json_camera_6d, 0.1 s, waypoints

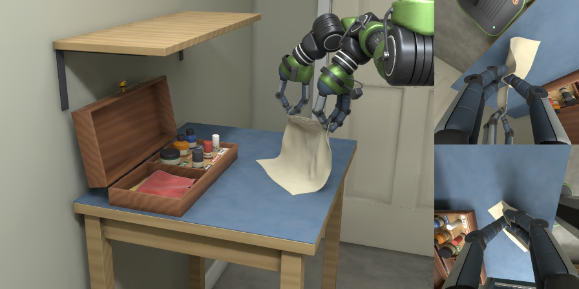R 202 -97 1495, -5 88 47, 95 18 -23, 0, tips 0 -4 146, 12 5 147, -12 6 147. L 270 -50 1335, -6 86 50, -92 14 -36, 0, tips 0 2 145, 12 -6 147, -12 -3 146. Base. Camera 559, 0 -94 -33
{"right": {"position": [0.202, -0.097, 1.495], "rotation": [0.294, -0.436, 0.851, 0.954, 0.185, -0.235], "gripper": 0.000, "thumb": [0.000, -0.004, 0.146], "index": [0.012, 0.005, 0.147], "middle": [-0.012, 0.006, 0.147]}, "left": {"position": [0.270, -0.050, 1.335], "rotation": [0.380, 0.484, -0.788, -0.923, 0.139, -0.359], "gripper": 0.000, "thumb": [0.000, 0.002, 0.145], "index": [0.012, -0.006, 0.147], "middle": [-0.012, -0.003, 0.146]}, "base": [0.000, 0.000, 0.000]}

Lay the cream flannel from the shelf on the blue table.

{"right": {"position": [0.233, -0.071, 1.516], "rotation": [0.293, -0.438, 0.850, 0.954, 0.185, -0.234], "gripper": 0.000, "thumb": [0.000, 0.026, 0.126], "index": [0.012, -0.020, 0.134], "middle": [-0.012, -0.018, 0.134]}, "left": {"position": [0.303, -0.025, 1.354], "rotation": [0.382, 0.483, -0.788, -0.922, 0.144, -0.358], "gripper": 0.000, "thumb": [0.000, -0.026, 0.126], "index": [0.012, 0.018, 0.134], "middle": [-0.012, 0.019, 0.134]}, "base": [0.000, 0.001, -0.001]}
